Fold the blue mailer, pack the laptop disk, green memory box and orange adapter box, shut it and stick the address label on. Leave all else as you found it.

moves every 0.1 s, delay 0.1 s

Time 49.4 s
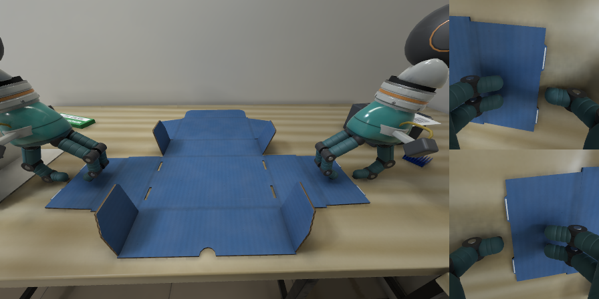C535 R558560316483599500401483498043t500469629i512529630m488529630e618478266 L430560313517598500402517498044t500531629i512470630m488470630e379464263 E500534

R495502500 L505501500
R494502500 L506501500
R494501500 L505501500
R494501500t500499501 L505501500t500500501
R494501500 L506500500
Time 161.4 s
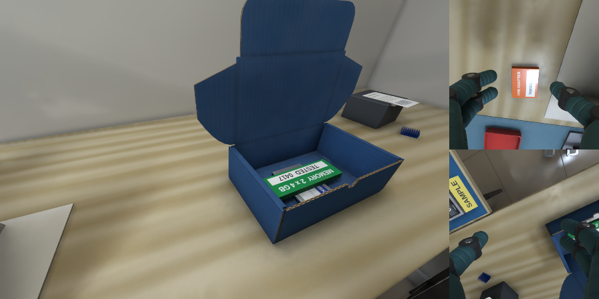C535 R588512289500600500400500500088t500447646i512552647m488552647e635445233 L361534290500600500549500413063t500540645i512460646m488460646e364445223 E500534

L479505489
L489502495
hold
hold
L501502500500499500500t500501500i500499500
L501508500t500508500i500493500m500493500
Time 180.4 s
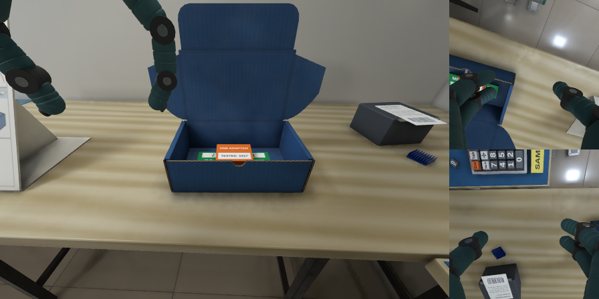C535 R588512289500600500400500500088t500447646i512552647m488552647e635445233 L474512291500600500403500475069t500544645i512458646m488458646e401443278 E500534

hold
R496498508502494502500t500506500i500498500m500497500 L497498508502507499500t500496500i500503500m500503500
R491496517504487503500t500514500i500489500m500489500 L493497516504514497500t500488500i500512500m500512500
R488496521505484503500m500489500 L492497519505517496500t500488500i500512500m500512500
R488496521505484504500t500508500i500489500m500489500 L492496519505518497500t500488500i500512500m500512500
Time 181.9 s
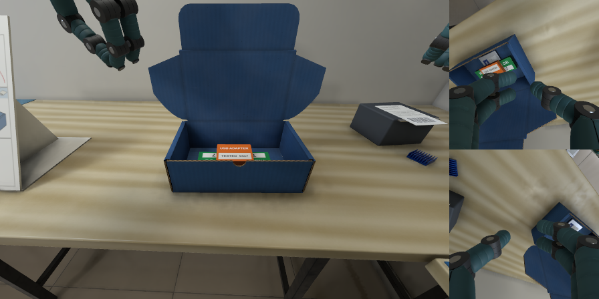C535 R571506318475596512429491430028t500476645i512522647m488521647e629453252 L464507317522597514417511555020t500518644i512481646m488481646e387449269 E500534

R489496521505484504500i500501500e491504516 L492496520505517496500
R489495521505484504500m500501500 L492496519505518496500
R489495522505484504500 L492496520505518497500
R489497522505484504500 L492496520505517497500
R488497522505483504500 L493496520505518497500
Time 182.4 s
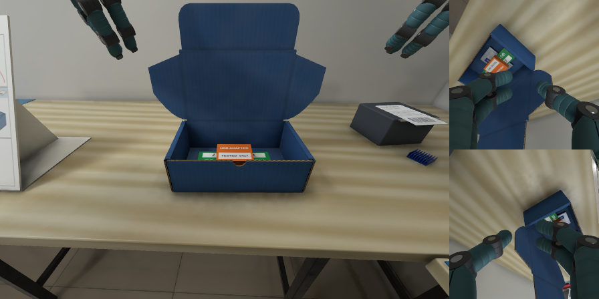C535 R566504329465593511453493412029t500477646i512522647m488522647e624456259 L460504327532594513438510578028t500523646i512478647m488478647e386452269 E500534

R489496521505484503500 L492497520506518497500
R490496520505485503500 L492497520506517497500
R491496517504487503500 L492496520505517497500
R494498510503493502500 L493496518505517497500e508504507
L494497516504515497500e508502507
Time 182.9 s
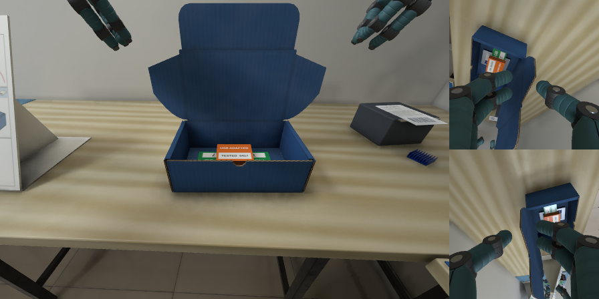C535 R559501340456589506482498402029t500477646i512522647m488522647e616460270 L455502338542590509472504596028t500523646i512478647m488478647e389457272 E500534

R501500500 L497497509503509498500
R501501500500500500500
hold
L500500500
hold
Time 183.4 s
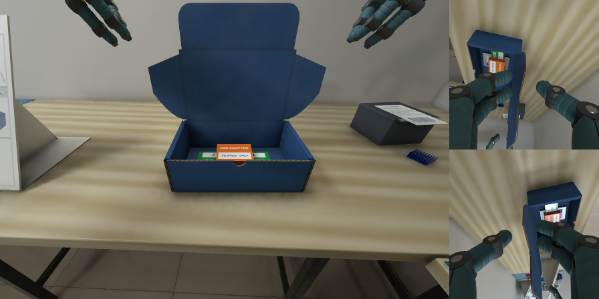C535 R559501341455589507483499401029t500477646i512522647m488522647e616460270 L454501342545589507483501598028t500523646i512478647m488478647e390457273 E500534

hold
R492505500t500503499i500498499m500498499 L508506501t500497499i500502499m500502499
R483510500499500500500t500511497i500492498m500492498 L516512501499500500500t500489497i500508498m500508498
R479514500t500503499i500498499m500498499e492503507 L520516501t500497499i500502499m500502499
R479514500499500500500t500510497i500492498m500492498 L519515502499500500500t500490497i500508498m500508498
R483512500t500497501i500501501m500501501 L516514501t500503501i500499501m500499501
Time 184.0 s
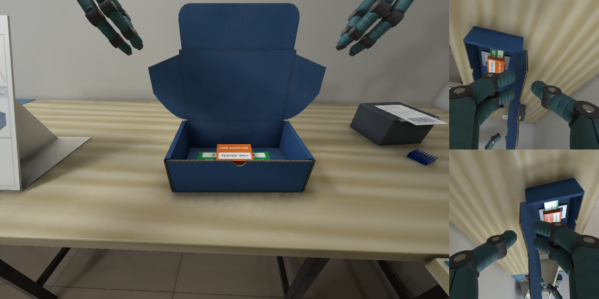C535 R552506341455589506483498401018t500483644i512518645m488518645e613462272 L461507342545589506483502598018t500517644i512482645m488482645e395460276 E500534

R487514500t500504500i500497500m500497500 L512515500t500496499i500503500m500503500
R491512500t500495502i500503501m500503501 L509513500t500505502i500497501m500497501
R493512500i500502501m500502501 L507512500i500498501m500498501
R494512501 L506511501
R494512501 L506512501
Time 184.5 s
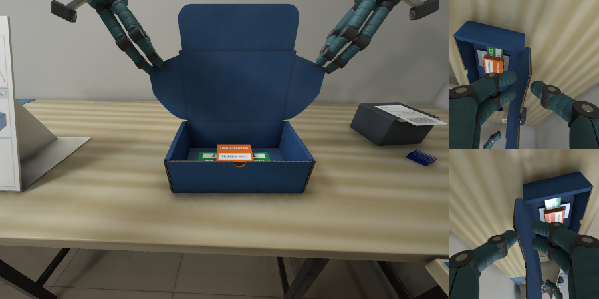C535 R546512341455589505483497402018t500482645i512517646m488517646e611465274 L466514342545589505483503598018t500518645i512483646m488483646e397463278 E500534

R494511501 L506512501
R494511500 L505511501
L503506500
R500502500
hold
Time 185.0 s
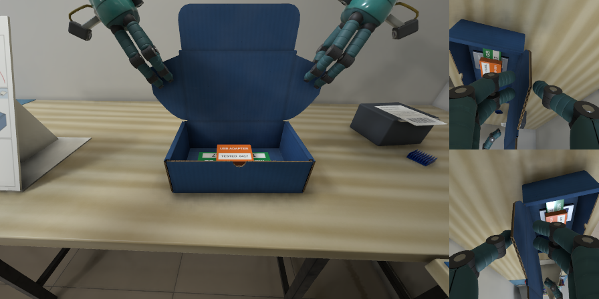C535 R543518341455589505483497402021t500481645i512518646m488518647e609468275 L469519343545589505483503598020t500519645i512482646m488482646e399466279 E500534

hold
Rt500503500i500496500m500496500 Lt500497500i500504500m500504500
Rt500504500i500495500m500495500 Lt500496500i500505500m500505500
Rt500504500i500495500m500495500 Lt500496500m500505500
Rt500504500i500495500m500495500 Lt500496500i500505500m500505500
Rt500504500i500495500m500495500 Lt500496500i500505500m500505500
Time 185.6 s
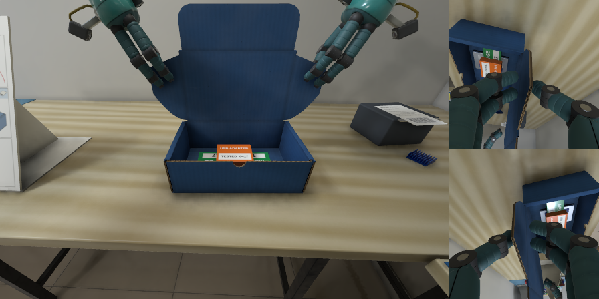C535 R544518341455589506483498402012t500484645i512514647m488514647e609468275 L469519343545589506483503598012t500515645i512486646m488486647e398466279 E500534

Rt500504500i500495500m500495500 Lt500496500i500505500m500505500
Rt500505500i500495500m500495500 Lt500496500i500505500m500505500
Rt500499500i500495500m500495500 Lt500496500i500505500m500500499
Rt500501500i500499500m500499500 Lt500498500i500505500m500499499
Rt500513494i500491496m500490495 Lt500489495i500508496m500511496
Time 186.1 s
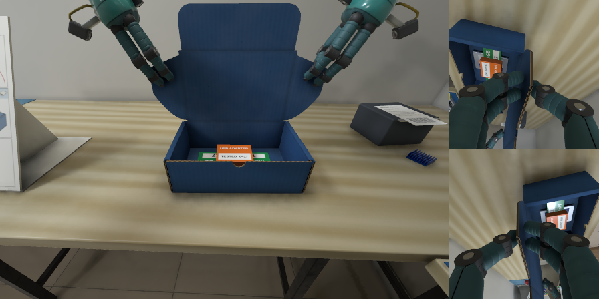C535 R544518341455589506483498402003t500488646i512507647m488508647e609468275 L469519343545589506483503598002t500510646i512493647m488490647e398466279 E500534

Rt500526486i500483490m500482490 Lt500477486i500517490m500522490
Rt500532479i500477486m500475485 Lt500469478i500524484m500527485
Rt500530480 Lt500470479i500523486m500525486
Rt500530480i500477487m500474485 Li500523486m500525486
R500500500
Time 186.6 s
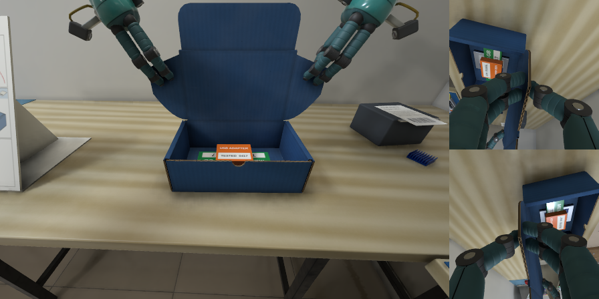C535 R543518341455589505483497401000t500492644i512504645m488506646e609468275 L469519343545589505483503598000t500508644i512495645m488493646e399466279 E500534

Lt500471480
R500500500500502500500 L500500500500498500500
R500500496501508500500 L500500497501492501500
R499500492502514500500 L500500492502486501500
R499499489503517501500e516491487 L501500489503483500500e484490489
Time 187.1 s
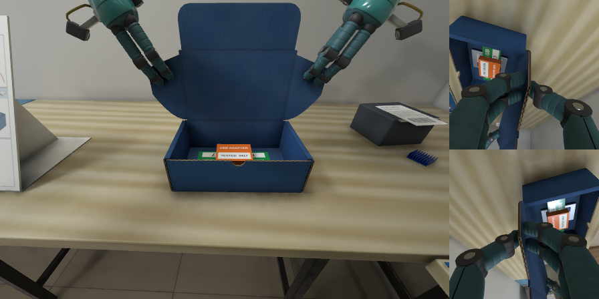C535 R543518340456589510475499403000t500492644i512504645m488506646e611468274 L469519342544589510475502597000t500508644i512495645m488493646e397466278 E500534

R498499489503518501500 L501500489503482499500e485489490
R498499490503518501500 L502500490503481499500
R497500490502519501500 L502502490502481500500
R497500490502519501500 L503501490502481500500
R496501491502518501500 L504502490502481499500
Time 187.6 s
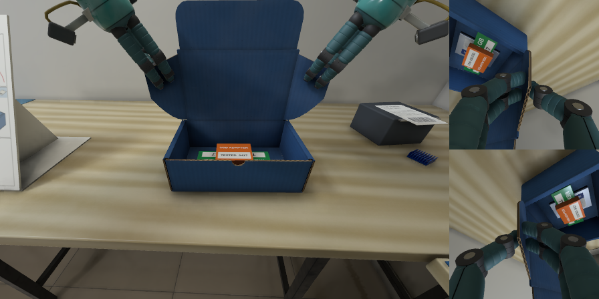C535 R542518335463588531441504420000t500492644i512504645m488507646e619463266 L470519336536588531440496580000t500508644i512495645m488493646e390460273 E500534

R495501491503518501500 L504501491503482499500
R495500491503519502500 L504502491503481499500
R494501491503519502500 L505502491503481498500
R494502491502519502500 L507503491503481498500
R493501492503519502500 L507503492502481498500
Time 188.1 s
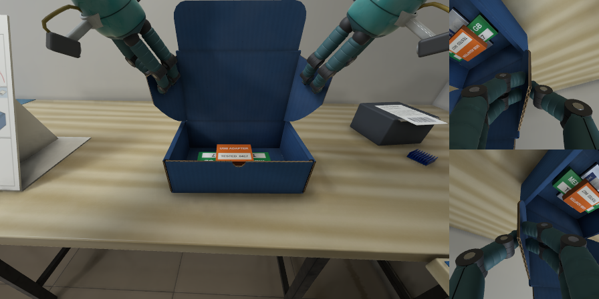C535 R540519331474585546419506442000t500492644i512504645m488507646e620463266 L472520333526585546418494558000t500508644i512495645m488493646e390460273 E500534

R492502492503519503500 L508503492503482498500
R491502493503518503500 L508503492503482498500
R490502493503518503500 L510503492503482497500
R489502494502518503500 L511503494502482497500
R488502494501518503500e481507516 L512504494501482497500
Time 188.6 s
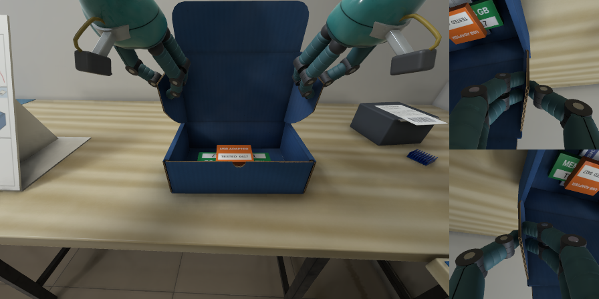C535 R536520327488581558403504474000t500491644i512504645m488506646e615467270 L476521329512580558403496526000t500508644i512495645m488494645e396464278 E500534

R489502495501515503500 L511504495501485497500
R490503495502511504500 L509505494501489497500
R494505493504504507500 L506507492503496494500
R497507491506498509500i500476485m500478486 L503509491505502491500
R499511489508493510500 L501513488507506489500
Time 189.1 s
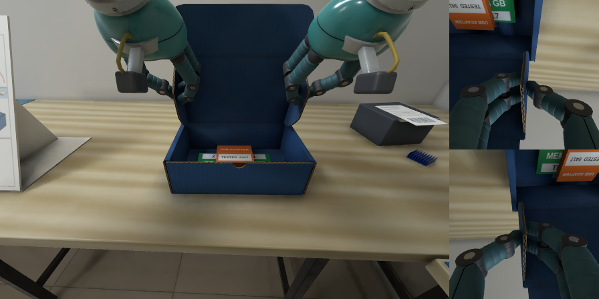C535 R533522324492577564400495494000t500492644i512506646m488504645e610472274 L480522326508576564400505506000t500508644i512494646m488495645e402469281 E500534

R500514487509490511500 L501517486509509488500
R501517486510489511500t500529481i500474484m500478487 L500520486510511489500t500471481i500526484m500522487
R501519487512489510500 L500522487511512491500e475523477
R500521488513490508500 L500525488512511492500
R500523489514491506500t500528482i500472482 L500527489513509494500t500473483i500528483
